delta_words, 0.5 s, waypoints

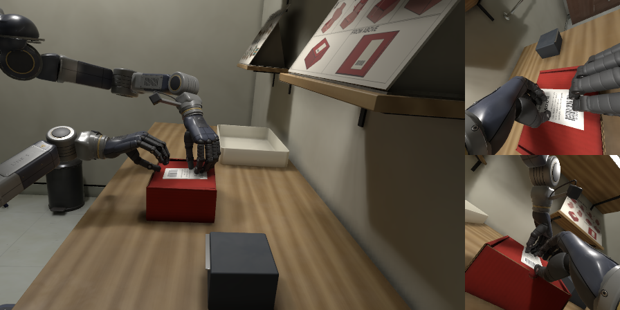R -167 278 764, 76 64 10, 64 -77 8, 17, tips 15 31 124, 21 63 125, 5 63 125, -13 63 122, -28 66 109. L -77 289 782, -4 100 -5, -65 1 76, 21, tips 15 -29 125, 21 -65 125, 4 -64 125, -12 -66 121, -27 -68 109. Base. Camera 1193, 3 30 95, 100 -9 0

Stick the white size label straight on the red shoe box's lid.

R left 6 down 1 near 1 tipaway 0 open 1t500500500i500499501m500500500r500500500l500501500 L down 7 tipleft 1 open 8t500500500i500501500m499484505r500500500l500500500 B500500500
